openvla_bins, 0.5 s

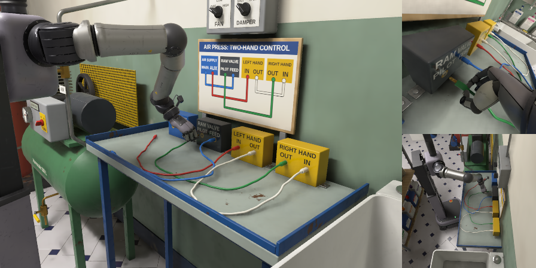R -35 27 1185, 23 79 57, 69 28 -67, 0, tips 13 29 91, 16 45 93, 6 37 53, -8 36 47. Base. Camera 386, 1 -96 -27

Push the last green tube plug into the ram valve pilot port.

136 127 134 128 129 128 0 128 128 128 128 128 128 128 128 128 128 128 128 128 128 128
